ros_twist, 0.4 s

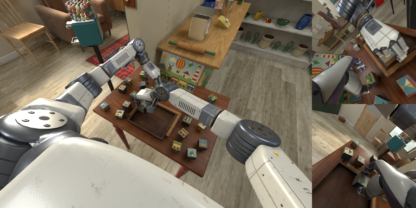R 427 320 38, -1 14 -99, -2 99 14, 34, tips 16 22 124, 24 71 125, 6 71 125, -10 43 56, -22 42 51. L 559 344 70, 0 0 -100, 7 100 0, 47, tips 15 -16 125, 24 -78 125, 6 -78 125, -10 -40 66, -21 -39 60. Camera 112 39 628, 50 31 -81, 53 -85 0

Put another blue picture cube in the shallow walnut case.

right_twist: {linear: {x: 0.002, y: 0.001, z: 0.006}, angular: {x: 0.00, y: 0.00, z: 0.00}}
right_gripper: {position: 0.046}
right_thumb: {thumb_x: -0.002, thumb_y: -0.034, thumb_z: 0.003}
right_index: {index_x: 0.001, index_y: 0.028, index_z: 0.002}
right_middle: {middle_x: 0.000, middle_y: 0.025, middle_z: 0.002}
right_ring: {ring_x: 0.000, ring_y: -0.003, ring_z: 0.005}
right_little: {little_x: 0.000, little_y: -0.001, little_z: 0.005}
left_twist: {linear: {x: 0.000, y: -0.001, z: -0.066}, angular: {x: 0.00, y: 0.00, z: 0.00}}
left_gripper: {position: 0.038}
left_thumb: {thumb_x: 0.000, thumb_y: -0.013, thumb_z: 0.000}
left_index: {index_x: 0.000, index_y: 0.013, index_z: 0.000}
left_middle: {middle_x: 0.000, middle_y: 0.013, middle_z: 0.000}
left_ring: {ring_x: 0.000, ring_y: 0.000, ring_z: 0.000}
left_little: {little_x: 0.000, little_y: 0.000, little_z: 0.000}
